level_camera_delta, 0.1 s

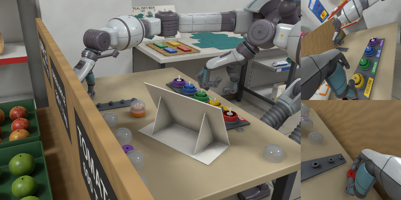R -262 476 990, -2 100 -3, -58 -4 -81, 15, tips 25 33 133, 26 82 135, 9 55 79. L 237 396 915, -3 100 1, 96 3 -26, 27, tips 24 -25 133, 25 -91 135, 9 -54 93. Base. Camera 477, 1 43 90, 100 -1 0

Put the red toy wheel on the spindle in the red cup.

R500500500500500500485t501512495i502486494m500501499 L500500500500500500505t500507509i500490511m499497516 B500500500
